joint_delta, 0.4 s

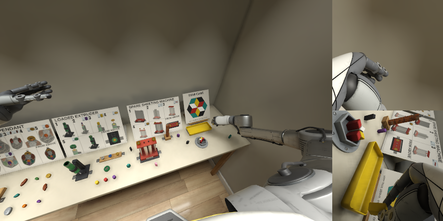R joints 16 73 -57 70 5 25 5, 597 -596 114, 64 -24 -73, 35 94 0, 0, tips 17 40 134, 17 65 135, 7 48 68, -11 46 60. L joints 10 66 -3 134 37 -32 133, 598 287 587, 44 -90 -1, -89 -44 12, 104, tips 9 10 133, 25 -112 135, 7 -113 135, -11 -113 131. Torso joints 914. Base. Camera 134 -26 799, 71 -22 -67, -30 -95 0

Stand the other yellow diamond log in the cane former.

R513528448521438624470499t501509497i501490497m500500500r500500500 B500500500
